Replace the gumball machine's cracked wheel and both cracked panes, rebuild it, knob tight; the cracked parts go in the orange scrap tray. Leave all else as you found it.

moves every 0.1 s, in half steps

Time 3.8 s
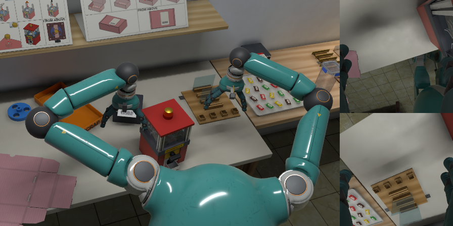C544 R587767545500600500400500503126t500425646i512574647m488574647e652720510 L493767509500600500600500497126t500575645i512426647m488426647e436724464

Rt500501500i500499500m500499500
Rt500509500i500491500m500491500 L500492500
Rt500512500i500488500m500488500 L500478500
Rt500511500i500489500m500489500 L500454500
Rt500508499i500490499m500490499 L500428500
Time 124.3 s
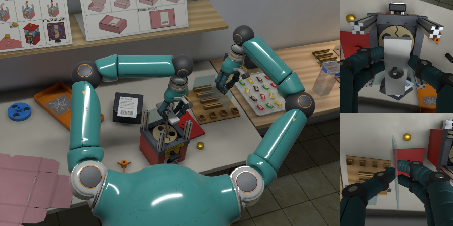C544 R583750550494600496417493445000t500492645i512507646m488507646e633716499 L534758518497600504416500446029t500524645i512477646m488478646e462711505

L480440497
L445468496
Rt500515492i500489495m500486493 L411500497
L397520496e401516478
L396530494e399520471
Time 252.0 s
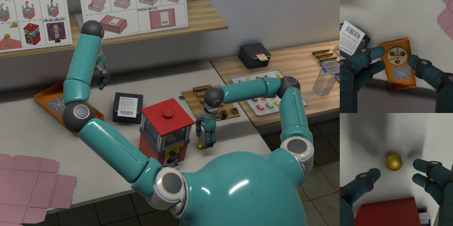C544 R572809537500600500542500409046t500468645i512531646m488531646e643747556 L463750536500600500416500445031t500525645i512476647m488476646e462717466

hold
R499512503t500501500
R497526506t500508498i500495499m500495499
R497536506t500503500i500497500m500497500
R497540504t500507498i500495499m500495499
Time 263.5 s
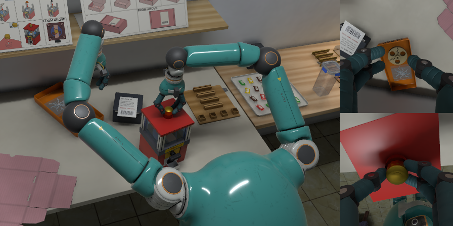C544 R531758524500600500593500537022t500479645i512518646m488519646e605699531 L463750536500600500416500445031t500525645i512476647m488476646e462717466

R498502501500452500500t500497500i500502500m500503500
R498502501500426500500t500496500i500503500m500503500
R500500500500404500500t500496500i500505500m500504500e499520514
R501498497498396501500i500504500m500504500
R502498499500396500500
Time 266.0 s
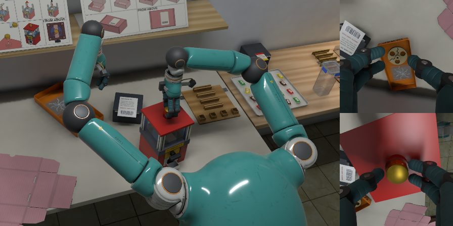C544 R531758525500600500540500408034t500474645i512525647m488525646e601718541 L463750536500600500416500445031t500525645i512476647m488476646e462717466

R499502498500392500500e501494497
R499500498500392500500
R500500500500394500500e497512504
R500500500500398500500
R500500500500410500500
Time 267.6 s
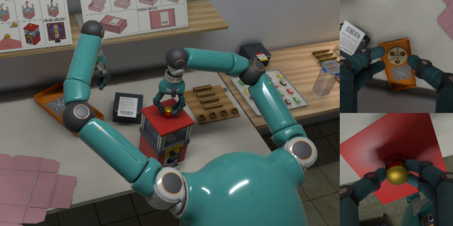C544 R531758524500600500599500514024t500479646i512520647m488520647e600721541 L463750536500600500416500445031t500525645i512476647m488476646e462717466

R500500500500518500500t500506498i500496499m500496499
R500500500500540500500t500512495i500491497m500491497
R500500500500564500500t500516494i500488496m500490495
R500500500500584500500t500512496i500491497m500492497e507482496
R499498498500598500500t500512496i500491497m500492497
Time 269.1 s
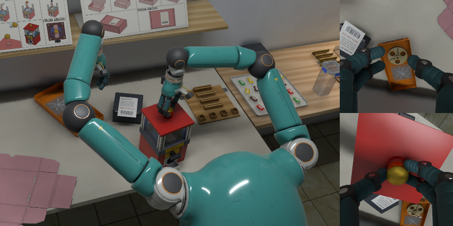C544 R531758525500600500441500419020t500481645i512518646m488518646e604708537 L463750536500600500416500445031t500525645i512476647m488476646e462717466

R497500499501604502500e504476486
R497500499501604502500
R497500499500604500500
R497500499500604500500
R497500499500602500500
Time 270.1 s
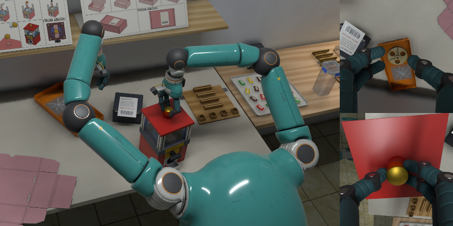C544 R531758524500600500456500590020t500481645i512518646m488518646e605701533 L463750536500600500416500445031t500525645i512476647m488476646e462717466

R497500499500604500500e497502499
R497500499500602500500e496508505
R498500501500604500500
R497500499500604500500t500515494i500490496m500490496
R497500499500604500500t500516493i500489496m500489496
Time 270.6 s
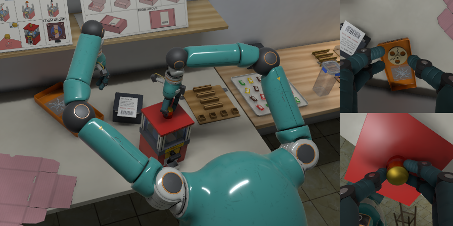C544 R531758524500600500550500587020t500481645i512518646m488518646e605700532 L463750536500600500416500445031t500525645i512476647m488476646e462717466

R498500501500600500500t500515494i500490496m500490496
R498500501500588500500t500512496i500491497m500491497
R500500500500570500500t500513496i500490497m500490497
R500500500500540500500t500511496i500491497m500491497
R499500498498514501500
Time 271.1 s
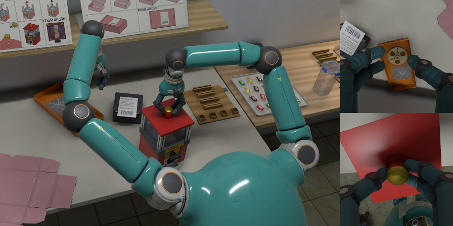C544 R531758524500600500594500533020t500481645i512519646m488519646e605696529 L463750536500600500416500445031t500525645i512476647m488476646e462717466

hold
Rt500512495i500490497
R499500498500498500500t500510497i500492498m500492498
R500500500500496500500t500503499i500497499m500497499
R500500500500490500500t500499500i500501500m500501500
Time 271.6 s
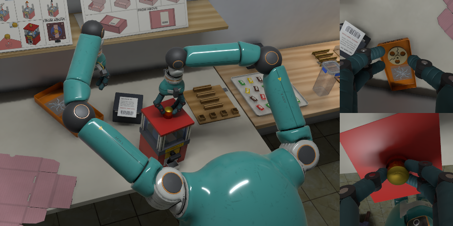C544 R531758524500600500594500533021t500481645i512519647m488519647e605697529 L463750536500600500416500445031t500525645i512476647m488476646e462717466

R499500498500474500500t500498500i500502500m500502500
R499500498500452500500t500497500i500503500m500503500e498508505
R500500500500426500500t500496500i500504500m500504500
R501500502500406500500t500495500i500504500m500506500
R501500502500396500500i500503500m500505500e499524519
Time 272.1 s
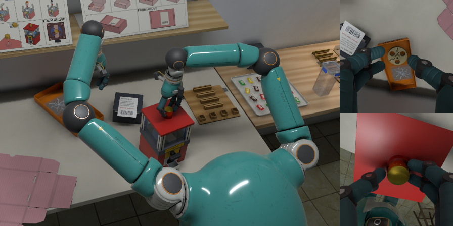C544 R531758524500600500555500583032t500475646i512525647m488524647e604700532 L463750536500600500416500445031t500525645i512476647m488476646e462717466

R500500500500392500500i500501500m500502500
R502500499500392500500e497522515
R502502499500394500500
R500500500500394500500
R501500502500394500500e495522512
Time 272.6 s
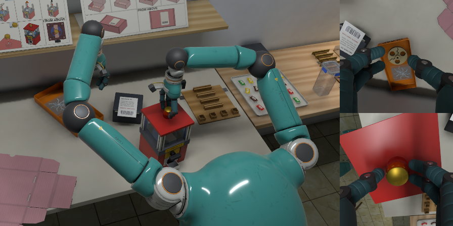C544 R531758524500600500458500591034t500474646i512525647m488526647e604707537 L463750536500600500416500445031t500525645i512476647m488476646e462717466

R501500502500396500500
R500500500500396500500
R500500500499394498500e493520508
R501500502499394498500
R501500502500394500500
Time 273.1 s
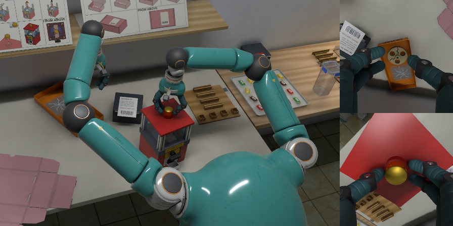C544 R531758524500600500401500515034t500474646i512525647m488526647e602713539 L463750536500600500416500445031t500525645i512476647m488476646e462717466

R500502500500394500500e495520507
R500500500500394500500
R500500500500392500500e494518506
R500500500500392500500
R498500501500394500500e502498499
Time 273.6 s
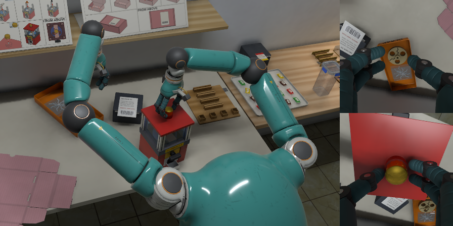C544 R531758524500600500435500424034t500474646i512525647m488526647e601719541 L463750536500600500416500445031t500525645i512476647m488476646e462717466

R498500501500394500500e503490496
R500498500500394500500
R500500500500394500500e500500500
R498500501500394500500e502496499
R498498501500394500500
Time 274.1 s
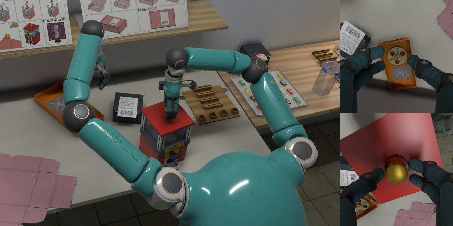C544 R531758525500600500529500404034t500474646i512525647m488526647e601718541 L463750536500600500416500445031t500525645i512476647m488476646e462717466

R500502500500394500500e500500500
R500502500500394500500e503492498
R499498498500394500500
R499500498500394500500e496518505
R500502500498396501500
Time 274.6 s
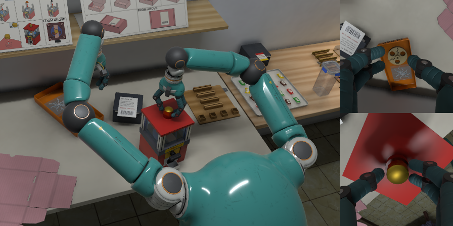C544 R531758524500600500596500473034t500474646i512525647m488526647e600719541 L463750536500600500416500445031t500525645i512476647m488476646e462717466

R500500500500410500500e495514503
R499500498500430500500
R499500498500460500500
hold
hold
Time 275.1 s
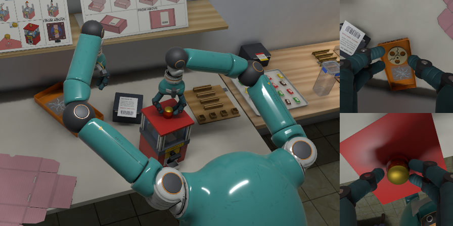C544 R531758524500600500599500516034t500474646i512525647m488526647e599722542 L463750536500600500416500445031t500525645i512476647m488476646e462717466

R501500502500504500500t500504500i500495500m500496500
R500500500500506500500t500505500m500495500
R500500500500508500500t500505500i500495500m500495500
R500500500500508500500t500505500i500494500m500495500
R500500500500510500500t500505500i500495500m500495500
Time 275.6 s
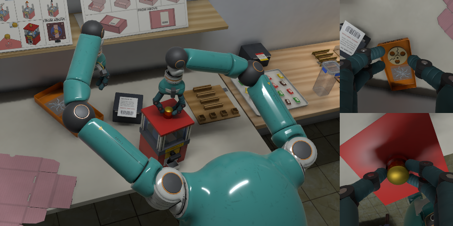C544 R531758524500600500600500509024t500479646i512520647m488521647e599722542 L463750536500600500416500445031t500525645i512476647m488476646e462717466

R500500500500518500500t500501500i500499500m500499500
R500500500500540500500t500507497i500495498m500495498e503490498
R500500500500564500500t500513494i500490496m500490496
R500500500500584500500t500518493i500486495m500486495e507482496
R500500500500596500500i500487495
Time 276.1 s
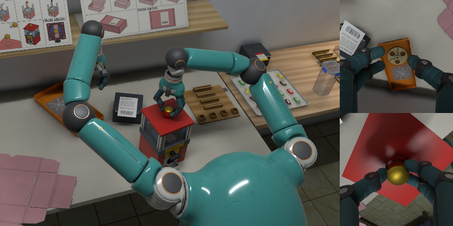C544 R531758525500600500590500456021t500481645i512518646m488520646e600719541 L463750536500600500416500445031t500525645i512476647m488476646e462717466

R500498500500602500500
R499498498500602500500e508478493
R499498498500604500500
R501498497500604500500
R499498498500602500500
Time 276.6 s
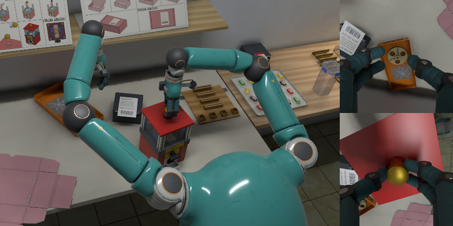C544 R531758525500600500514500401021t500481645i512518646m488519646e602715540 L463750536500600500416500445031t500525645i512476647m488476646e462717466

R499500498500602500500e507478492
R499500498500604500500
R498498497500604500500
R498498497500602500500e505476488
R498500497500602500500
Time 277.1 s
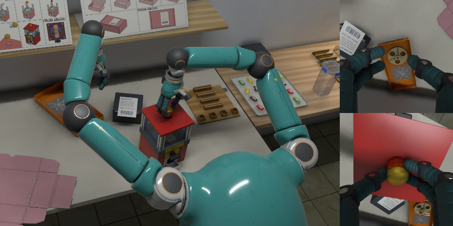C544 R532758525500600500426500433020t500481645i512517646m488519646e604709538 L463750536500600500416500445031t500525645i512476647m488476646e462717466

R496500497500604500500e504476486
R497500499500604500500
R497500499500602500500e503474485
R497500499500602500500
R497500499502604499500
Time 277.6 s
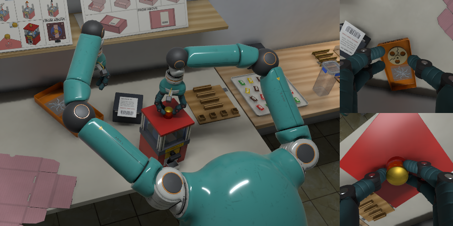C544 R532759524500600500401500514020t500480645i512517646m488519646e605703534 L463750536500600500416500445031t500525645i512476647m488476646e462717466

R497500499502604499500e498492492
R497500499501602502500
R497500499501602502500t500518493i500490497e500502500
R497500499500604500500
R497500499500604500500e498502501
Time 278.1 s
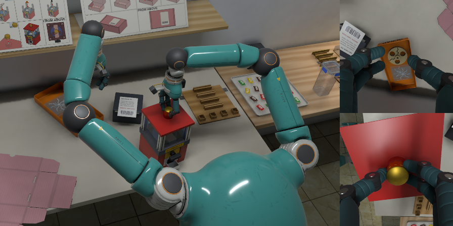C544 R531758524500600500456500590020t500481645i512517646m488519646e605701533 L463750536500600500416500445031t500525645i512476647m488476646e462717466

R497500499500604500500e498506505
R498500501500604500500
R498500501500604500500e498502501
R498500501500602500500
R498500501500602500500
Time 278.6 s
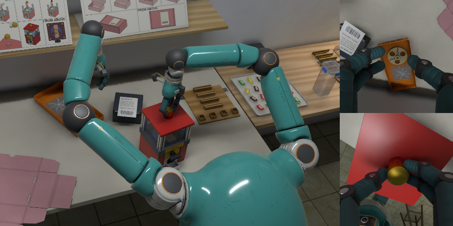C544 R531758524500600500549500587020t500481645i512518646m488520646e604701533 L463750536500600500416500445031t500525645i512476647m488476646e462717466

R498500501500602500500
R500500500500588500500t500517493m500485495
R500500500498570501500
R500500500498540501500
hold
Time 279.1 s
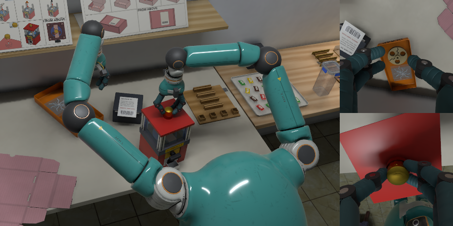C544 R531758524500600500594500534020t500481645i512518646m488520647e605698530 L463750536500600500416500445031t500525645i512476647m488476646e462717466

R499500498500502500500
hold
Rt500513495i500492498m500489497
R500500500500496500500t500504498i500497499m500496499
R500500500500490500500t500499500i500501500m500501500
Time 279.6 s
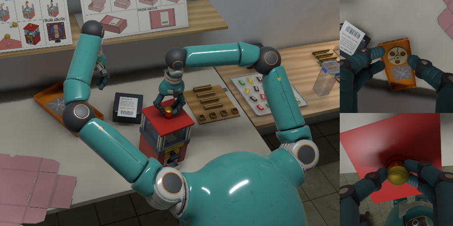C544 R531758524500600500593499536022t500480645i512518646m488520647e604698530 L463750536500600500416500445031t500525645i512476647m488476646e462717466

R500500500498474501500t500498500i500502500m500502500
R500500500498454501500t500497500i500503500m500504500
R500502500500426500500t500496500i500504500m500504500e500516512
R502500499500404500500t500495500i500504500
R502500499500396500500
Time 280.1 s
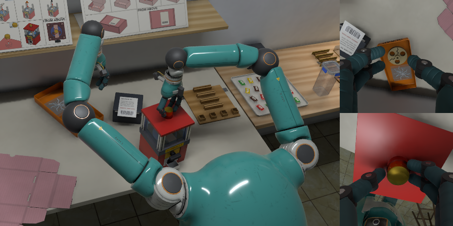C544 R531758524500600500554500584032t500475646i512524647m488525647e604702533 L463750536500600500416500445031t500525645i512476647m488476646e462717466

R500500500500394500500t500498500e497522515
R500500500500394500500
R502500499500394500500
R503502501500394500500e498522513
R501500502500396500500
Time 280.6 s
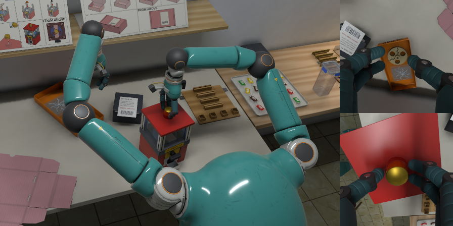C544 R531759524500600500467500594034t500474646i512525647m488525647e604708537 L463750536500600500416500445031t500525645i512476647m488476646e462717466

R500500500500394500500
R500500500500394500500e494522510
R500500500500394500500
R501500502500394500500e495516507
R501500502500394500500
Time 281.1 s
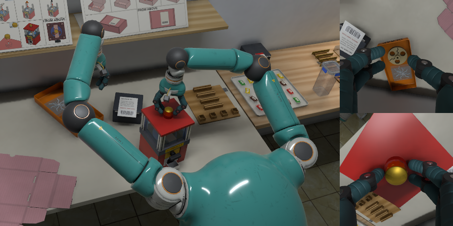C544 R531758524500600500401500513034t500474646i512525647m488525647e602714540 L463750536500600500416500445031t500525645i512476647m488476646e462717466

R500500500500394500500
R500502500500394500500e494520506
R498500501500394500500
R498500501500394500500e499498498
R500500500500394500500
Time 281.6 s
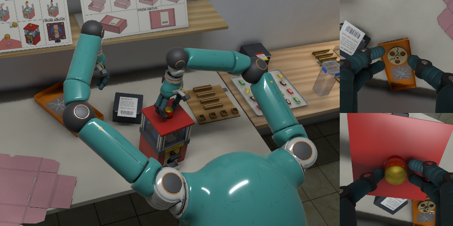C544 R531758525500600500435500424034t500474646i512525647m488525647e601718541 L463750536500600500416500445031t500525645i512476647m488476646e462717466

R501498502502394499500e498504501
R500502500502392499500e501494497
R497500499500394500500e501494497
R500500500500394500500
R500500500500394500500e500500500
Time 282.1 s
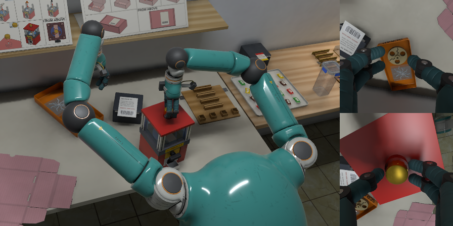C544 R531759525500600500530500405034t500474646i512525647m488525647e601719541 L463750536500600500416500445031t500525645i512476647m488476646e462717466

R498500501500394500500e503492498
R500498500500394500500
R499500498500392500500e502498499
R499502498500394500500e501494497
R500498500500398500500
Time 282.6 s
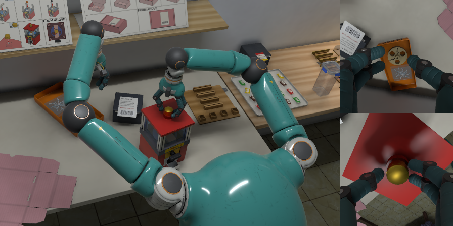C544 R531759524500600500596500474034t500474646i512525647m488525647e601718541 L463750536500600500416500445031t500525645i512476647m488476646e462717466

R500500500500410500500
R500500500498430501500e497506502
R500500500500460500500
hold
hold
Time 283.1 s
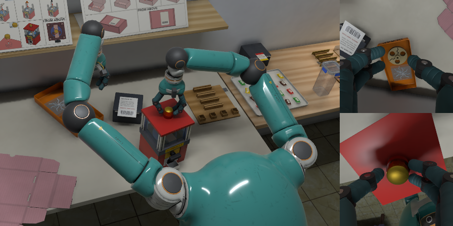C544 R531758524500600500599500516034t500474646i512525647m488525647e600720541 L463750536500600500416500445031t500525645i512476647m488476646e462717466

hold
R500500500500504500500t500505500i500495500m500494500
R500500500500506500500
R500500500500506500500t500505500i500495500m500494500
R500500500500506500500t500505500i500495500m500494500
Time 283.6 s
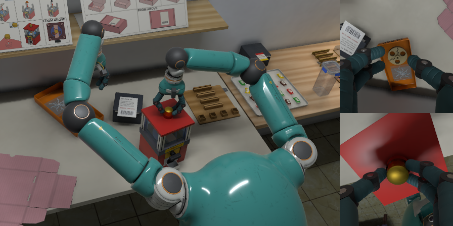C544 R531758524500600500599500512025t500479646i512521647m488520647e600719541 L463750536500600500416500445031t500525645i512476647m488476646e462717466

R500500500500510500500t500505500i500495500m500499500
R500500500500518500500t500505498i500497499m500495498
R500502500500540500500t500513495i500490497m500489496
R500502500500564500500t500520491i500485494m500483493
R500500500500588500500t500516493i500488495m500487495e504484495
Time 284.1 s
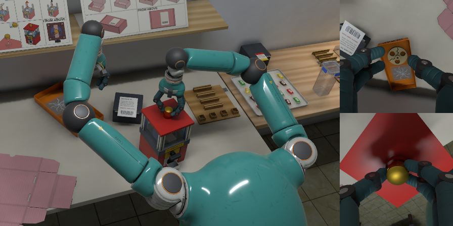C544 R531759525500600500596500474020t500481645i512518646m488518646e600719541 L463750536500600500416500445031t500525645i512476647m488476646e462717466

R500500500500602500500t500517493i500487495m500486495
R500500500500606500500e508478493
R500500500500608500500m500485495
R499500498500610500500t500519492i500485495m500483494
R499500498501610502500t500520491e510478492
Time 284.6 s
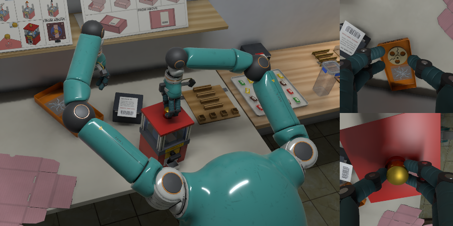C544 R531759525500600500529500404020t500481645i512518646m488518646e602714540 L463750536500600500416500445031t500525645i512476647m488476646e462717466

R499500498501608502500t500521491i500484494m500483494
R499500498500610500500t500523489i500483493m500481492e506478490
R499500498500610500500
R499500498500608500500m500482493e507474487
R499500498502608499500
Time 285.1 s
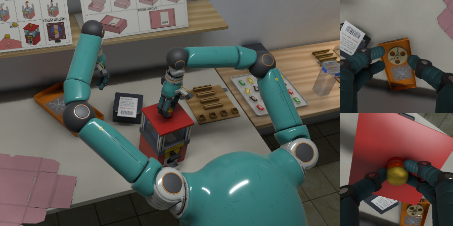C544 R532759524500600499433500425020t500481645i512517646m488519647e604708537 L463750536500600500416500445031t500525645i512476647m488476646e462717466

R497500499502610499500e502472483
R497500499502610499500
R497500499503608501500
R497502499503610501500
R498502501500610500500e499494494
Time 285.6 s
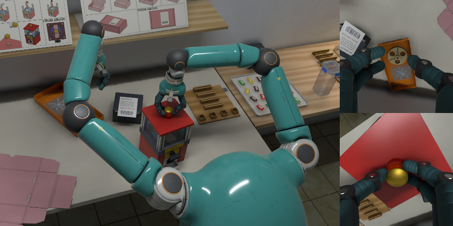C544 R531759524499600500402499518020t500481645i512516646m488520647e605701533 L463750536500600500416500445031t500525645i512476647m488476646e462717466

R499502503499610498500i500485494m500479491e498504501
R499500507501608497500
R503500510501582497500t500522490i500491496m500479492e499498498
R504502507501554497500i500495498e498508505
R506502506501542497500e500506504
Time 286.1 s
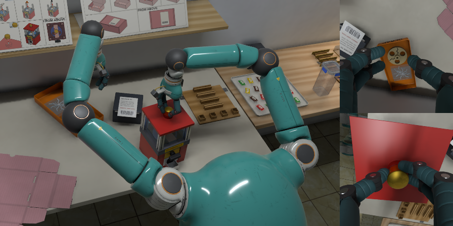C544 R530759523499600500439499579016t500483645i512511644m488521647e604702533 L463750536500600500416500445031t500525645i512476647m488476646e462717466

R506502506499540498500
R506502506499538498500
R505502504499542498500m500474490e499504503
R505500504499568498500
R505502504497592499500e499502503
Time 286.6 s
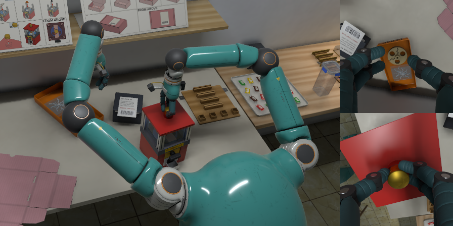C544 R530759524499600501484499599016t500483645i512511644m488521647e604701533 L463750536500600500416500445031t500525645i512476647m488476646e462717466

R505502502497590499500m500475491e500506504
R507502501496574497500m500477492
R508502498496548497500
R507502496499526498500
R507502496497518499500i500495498m500474490
